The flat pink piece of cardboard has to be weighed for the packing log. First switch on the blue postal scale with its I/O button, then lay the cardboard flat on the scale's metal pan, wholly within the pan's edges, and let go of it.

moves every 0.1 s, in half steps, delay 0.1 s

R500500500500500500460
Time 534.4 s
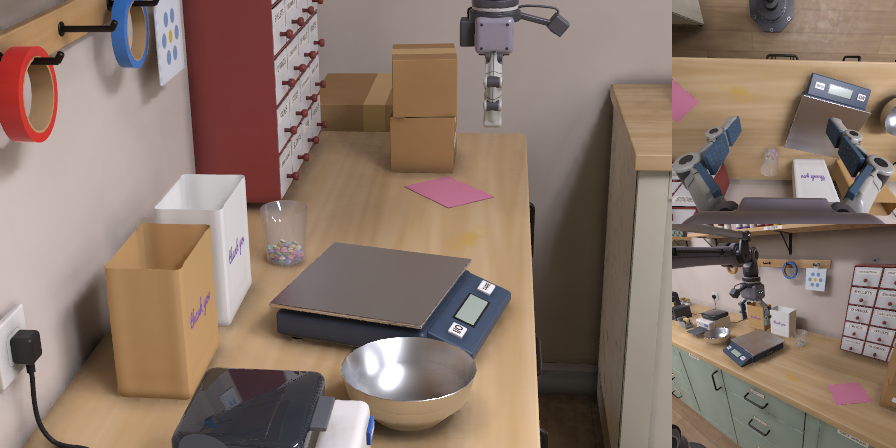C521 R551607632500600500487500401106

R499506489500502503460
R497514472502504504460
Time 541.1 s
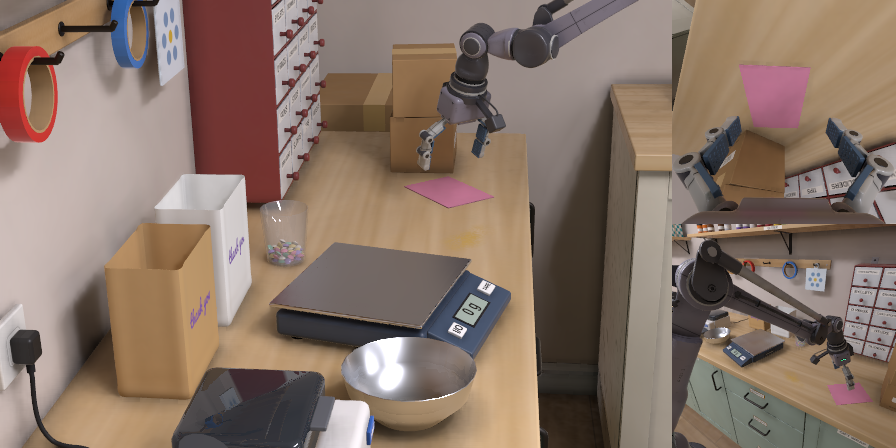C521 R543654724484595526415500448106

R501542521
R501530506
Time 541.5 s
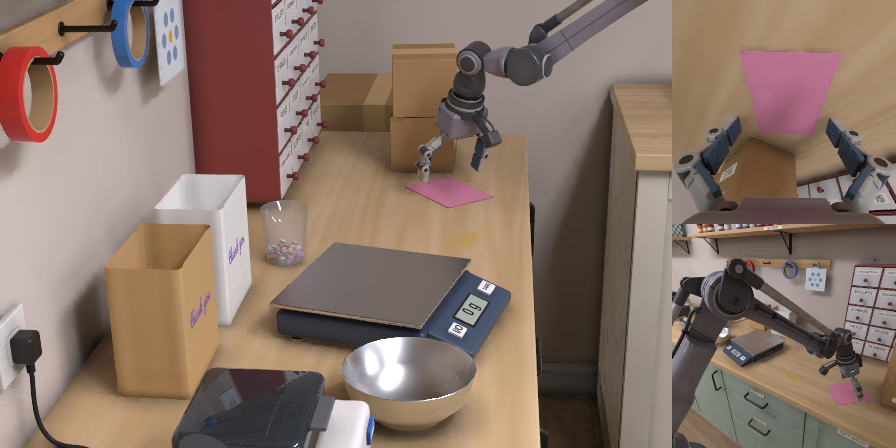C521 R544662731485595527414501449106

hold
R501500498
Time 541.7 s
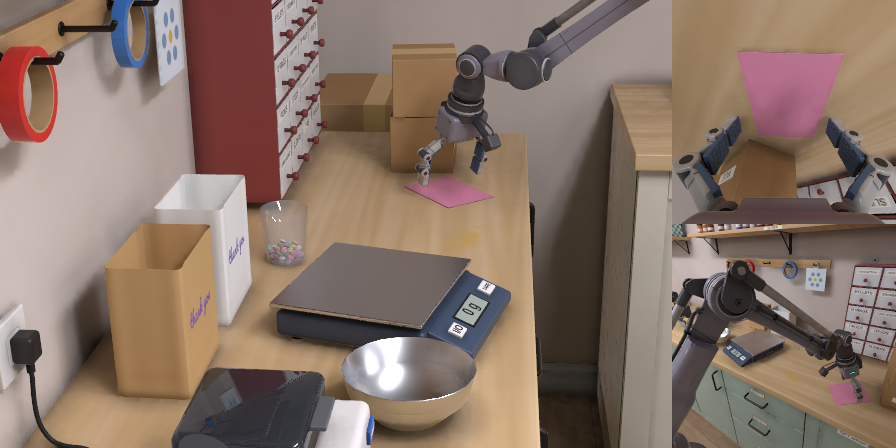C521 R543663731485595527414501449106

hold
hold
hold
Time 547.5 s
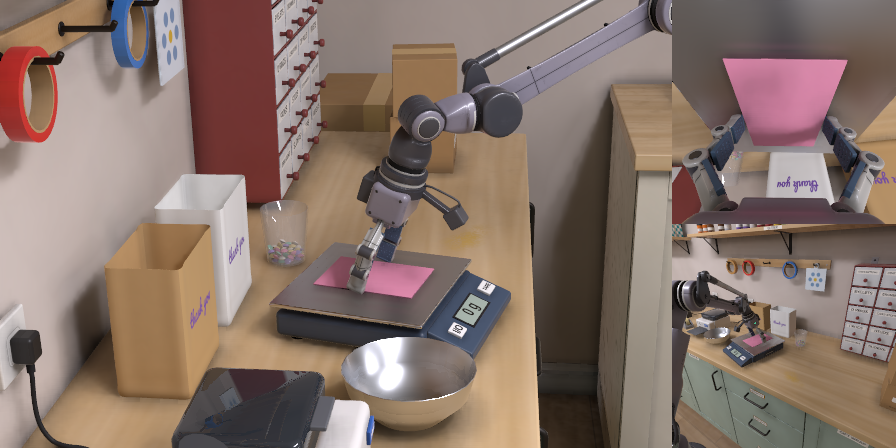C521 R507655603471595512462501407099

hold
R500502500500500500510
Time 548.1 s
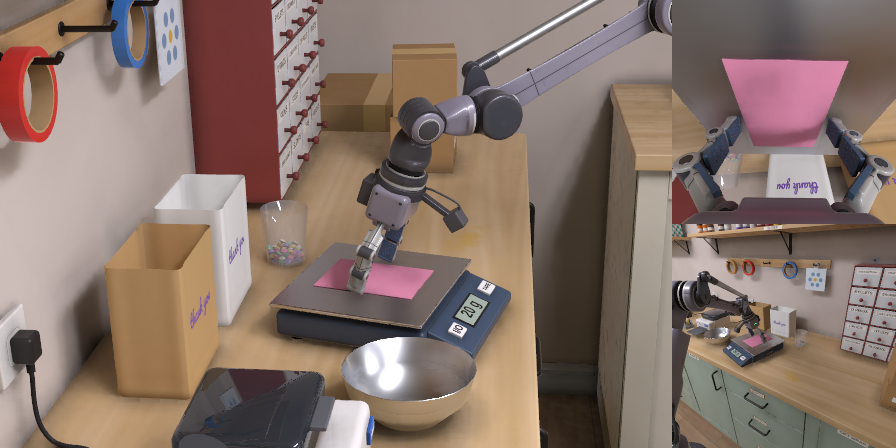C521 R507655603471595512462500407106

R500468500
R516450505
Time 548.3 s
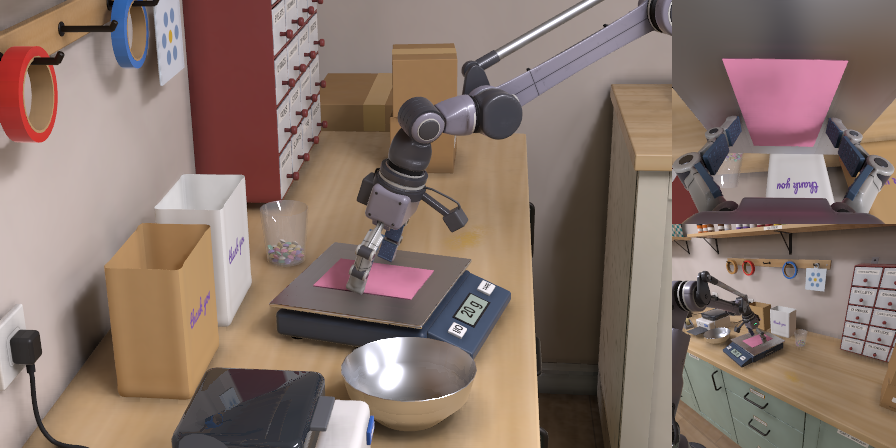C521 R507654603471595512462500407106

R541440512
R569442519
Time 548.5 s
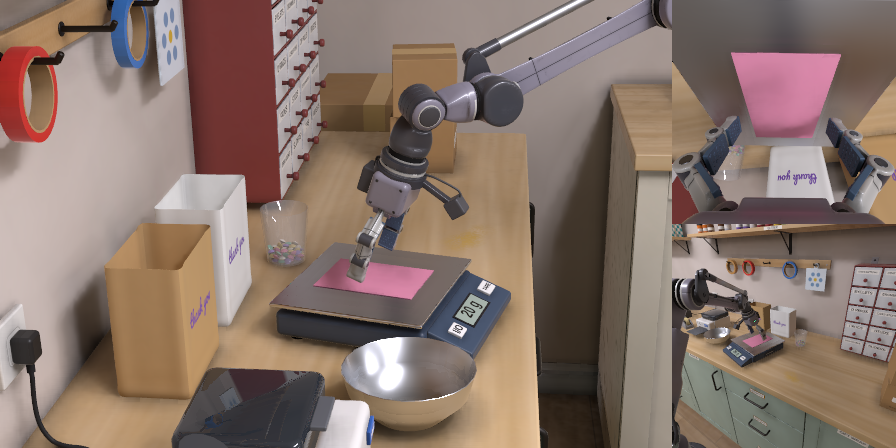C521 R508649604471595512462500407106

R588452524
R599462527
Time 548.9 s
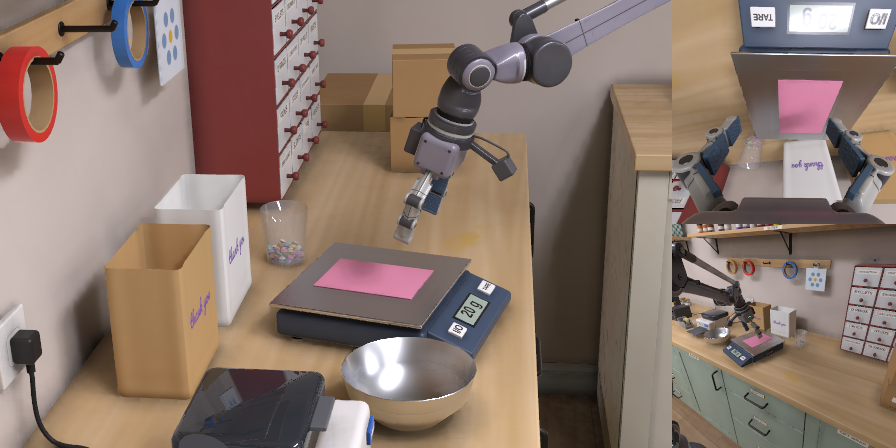C521 R525638608471595512462500407106

R593468527
R575474521
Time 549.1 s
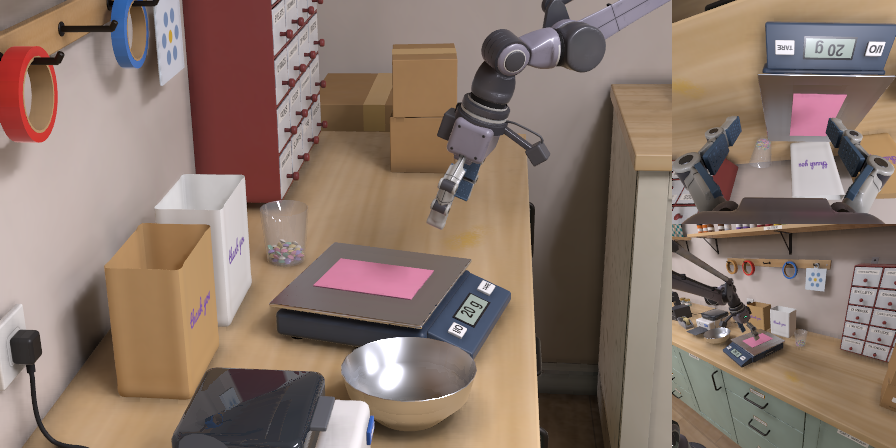C521 R536634611471595512462500407106

R554482515
R529490508
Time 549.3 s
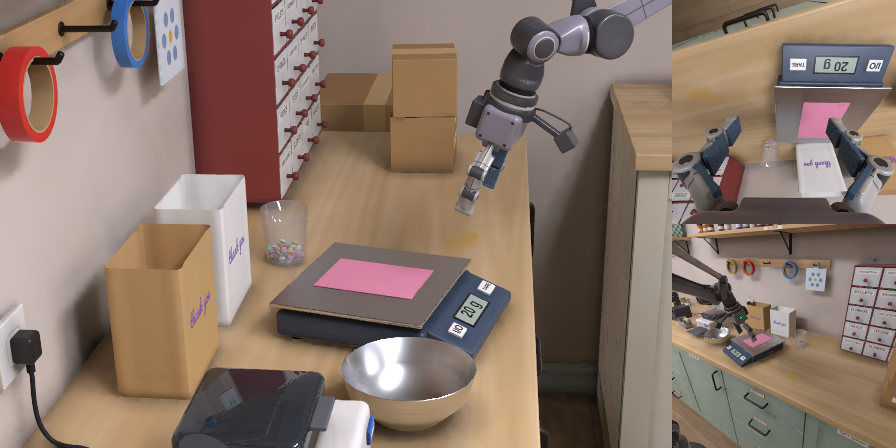C521 R545631614471595512462500407106

R513496503
R503498500
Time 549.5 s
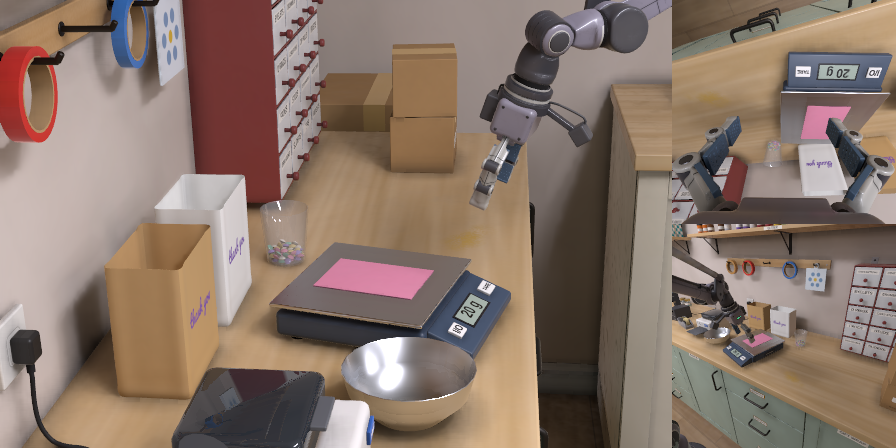C521 R549630615471595512462500407106

hold
hold
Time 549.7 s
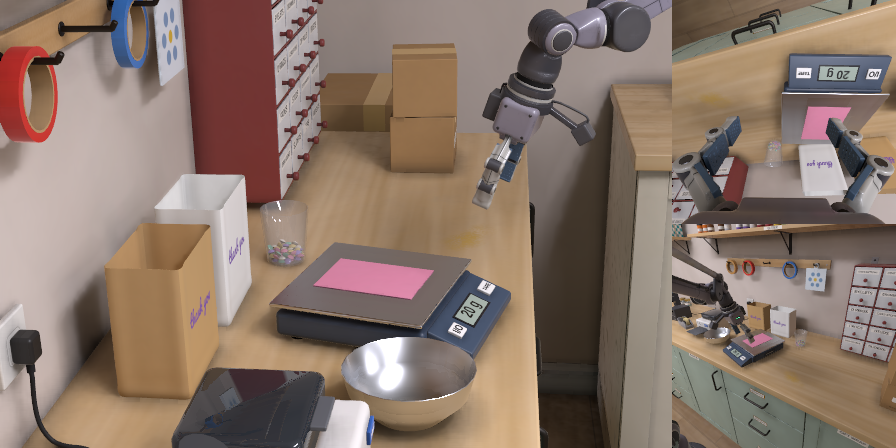C521 R549630615471595512462500407106

hold
hold
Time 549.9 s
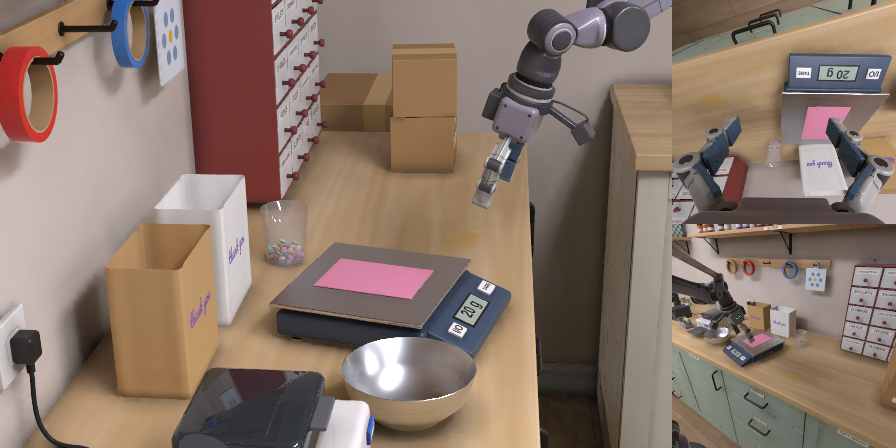C521 R549630615471595512462500407106

hold
hold
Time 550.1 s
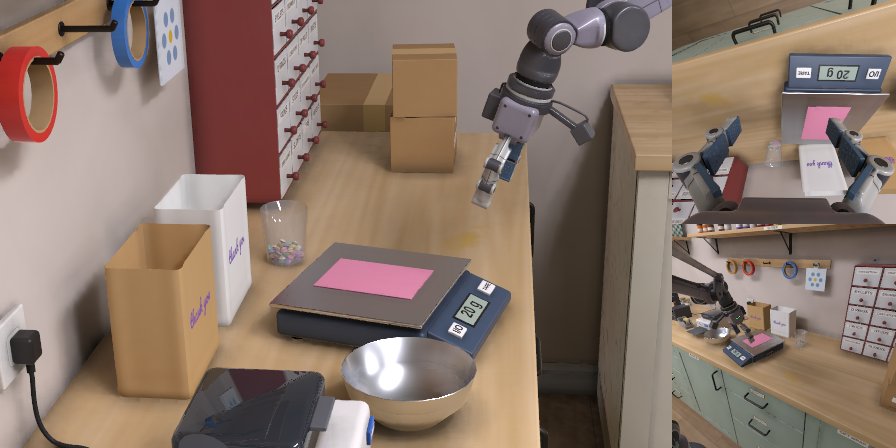C521 R549630615471595512462500407106

hold
hold
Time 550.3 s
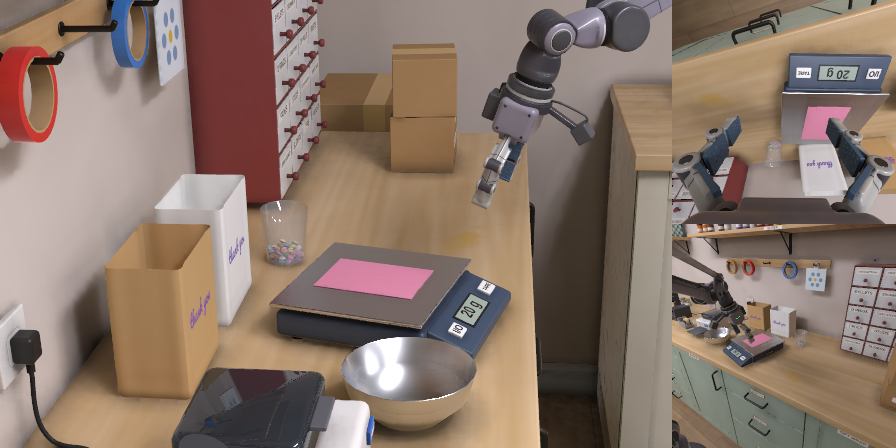C521 R549630615471595512462500407106

done
